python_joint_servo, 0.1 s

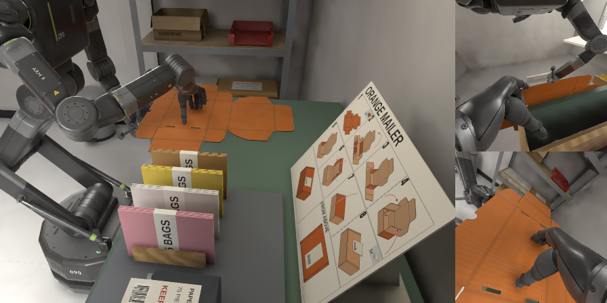R joints 48 23 -50 90 72 -75 -39, 461 -25 836, 1 1 -100, 9 100 1, 93, tips 15 -7 124, 21 101 125, 4 101 125, -12 102 122, -28 101 104. L joints -4 18 -40 55 8 96 -1, 290 102 743, 80 -58 16, 18 -2 -98, 68, tips 15 10 124, 15 -103 125, 6 -44 75, -10 -40 66, -22 -39 59. Torso joints 292. Base. Camera 699 -1024 1370, -8 82 -56, 99 11 1
right.servo_j([0.843, 0.403, -0.871, 1.566, 1.250, -1.300, -0.677])
right.gripper.move(0.093)
right.move_thumb(0.015, -0.007, 0.124)
right.move_index(0.021, 0.101, 0.125)
right.move_middle(0.004, 0.101, 0.125)
right.move_ring(-0.012, 0.102, 0.122)
right.move_little(-0.028, 0.101, 0.104)
left.servo_j([-0.064, 0.307, -0.690, 0.962, 0.143, 1.680, -0.012])
left.gripper.move(0.068)
left.move_thumb(0.015, 0.010, 0.124)
left.move_index(0.015, -0.103, 0.125)
left.move_middle(0.006, -0.044, 0.075)
left.move_ring(-0.010, -0.040, 0.066)
left.move_little(-0.022, -0.039, 0.059)
torso.move(0.292)
base.move(0.000, 0.000, 0.000)

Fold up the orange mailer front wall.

right.servo_j([0.844, 0.401, -0.878, 1.559, 1.244, -1.305, -0.673])
right.gripper.move(0.095)
right.move_thumb(0.015, -0.008, 0.124)
right.move_index(0.021, 0.102, 0.126)
right.move_middle(0.004, 0.102, 0.125)
right.move_ring(-0.012, 0.103, 0.122)
right.move_little(-0.028, 0.103, 0.104)
left.servo_j([-0.033, 0.214, -0.718, 0.919, 0.125, 1.668, -0.014])
left.gripper.move(0.067)
left.move_thumb(0.015, 0.009, 0.124)
left.move_index(0.015, -0.102, 0.125)
left.move_middle(0.007, -0.044, 0.075)
left.move_little(-0.021, -0.039, 0.059)
